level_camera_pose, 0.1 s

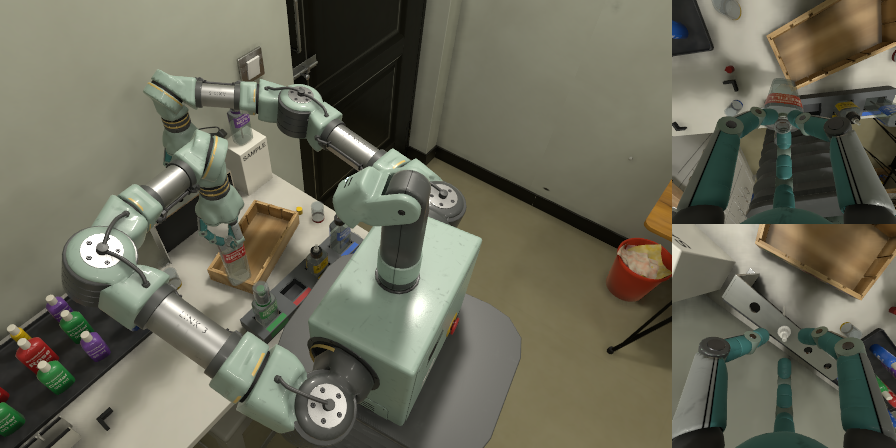R -365 852 883, 1 100 -1, -46 0 -89, 39, tips 0 -28 147, 24 13 147, -23 14 146. L -245 833 661, 0 100 -1, 29 1 96, 15, tips 0 13 146, 14 -8 146, -15 -8 146. Base. Camera 1958, -1 77 64, 100 2 0
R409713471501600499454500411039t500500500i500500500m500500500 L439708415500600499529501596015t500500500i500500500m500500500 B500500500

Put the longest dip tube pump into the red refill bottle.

R408714471500600500454500411039 L456709416500600500517500599000t500488494i485508491m515508492
